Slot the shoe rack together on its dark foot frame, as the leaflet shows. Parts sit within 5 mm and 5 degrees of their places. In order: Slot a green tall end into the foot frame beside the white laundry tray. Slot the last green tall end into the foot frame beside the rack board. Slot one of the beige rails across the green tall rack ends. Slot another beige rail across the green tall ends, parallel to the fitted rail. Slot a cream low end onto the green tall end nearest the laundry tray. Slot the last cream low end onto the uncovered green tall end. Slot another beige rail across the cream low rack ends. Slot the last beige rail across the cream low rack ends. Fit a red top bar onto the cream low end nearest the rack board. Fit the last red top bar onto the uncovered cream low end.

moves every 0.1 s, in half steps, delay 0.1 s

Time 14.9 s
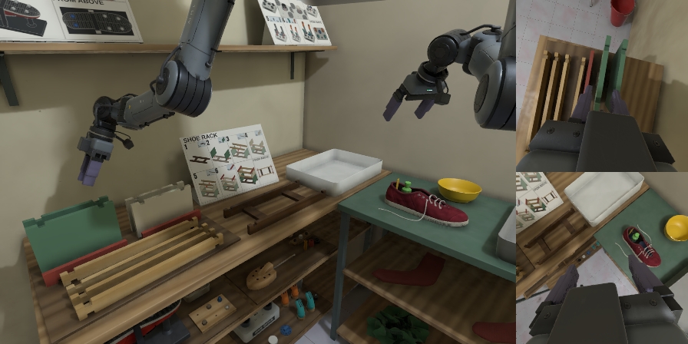C521 R604540462489583555598500520094e591512353 L372578437465587465430500571036e460511404

L476556475501500502500
L470568471e492500529
L472568472e481496529
L474560476
L480548482
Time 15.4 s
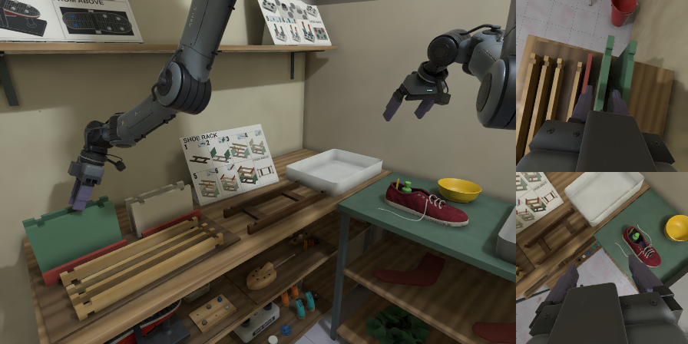C521 R604540462489583555598500521094e592512353 L365594430464587465430500571036e459512411

L486532486
L493516492
L497504499
hold
L500500500498500501464
hold
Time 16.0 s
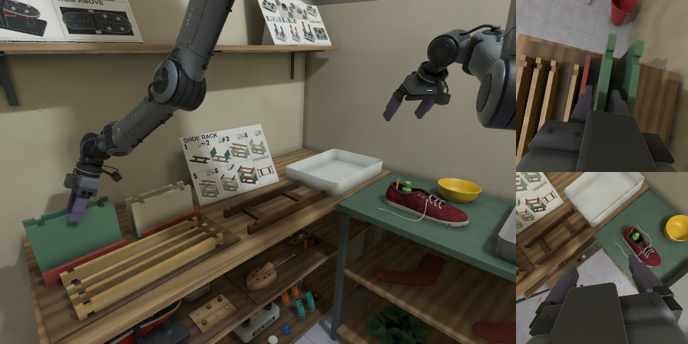C521 R604540462489583555598500520094e592512353 L362600427464587465430500571036e455511416

hold
hold
hold
hold
hold
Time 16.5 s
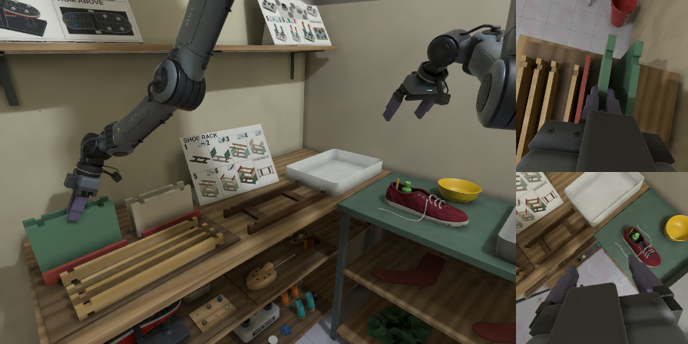C521 R604540462489583555598500520094e592512353 L362600427464586465430500571014e455510416

hold
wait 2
L502480499
L503460501
L510454503500502500500
L525458510500506500500
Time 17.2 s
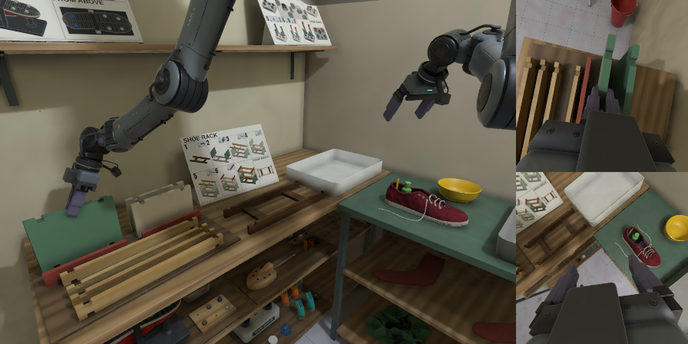C521 R604540462489583555598500520094e592512353 L363595427464586465430500572014e456511413

L549460518500512500500
L567458526500518500500
L580460532500520500500
L588460535500522500500
L591462538498524501500
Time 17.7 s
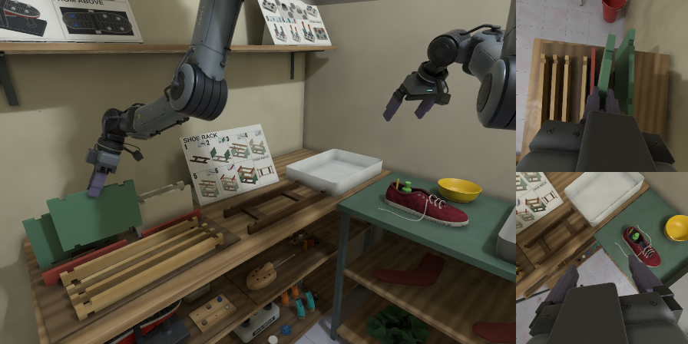C521 R604540462489583555598500520094e592512353 L380583434459587471442500581014e469513399

L594464539498524501500
L595468541500524500500
L593472544500524500500
L592478546500524500500e443458457
L592484551500524500500
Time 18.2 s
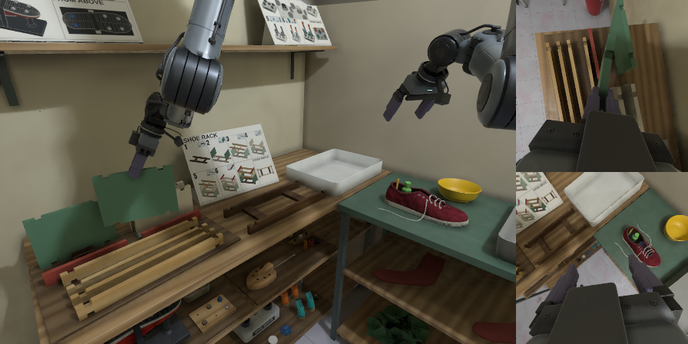C521 R604540462489583555598500521094e592512353 L406574446453586481462500593014e470506382

L593492555500524500500
L592500557500524500500
L589508560498524501500
L588514563500522500500
L586514564500522500500
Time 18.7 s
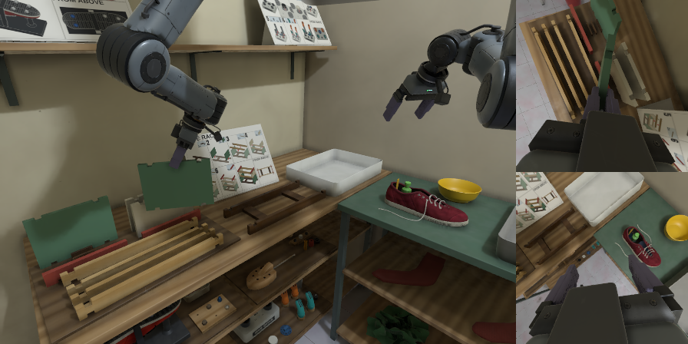C521 R604540462489583555598500520094e592512353 L432574462450586492484500599014e445496387

L586514564500522500500
L585512566500522500500
L589508565500522500500
L590502562500524500500
L589498560501524502500
